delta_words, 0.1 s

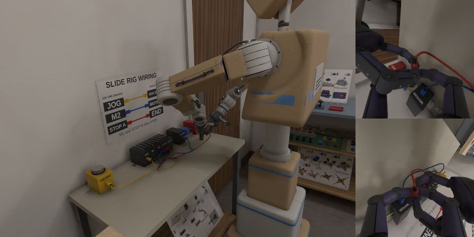R 116 467 1096, -66 61 -44, -20 -71 -68, 7, tips 0 -13 129, 0 11 130. L 114 465 1110, 15 71 69, -20 71 -68, 10, tips 0 14 130, 0 -12 131. Base. Camera 550, -2 32 95, 100 6 0

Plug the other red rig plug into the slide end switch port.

R right 1 close 7t500512492i500479486 L up 1 open 9t500507500i500494499 B500500500
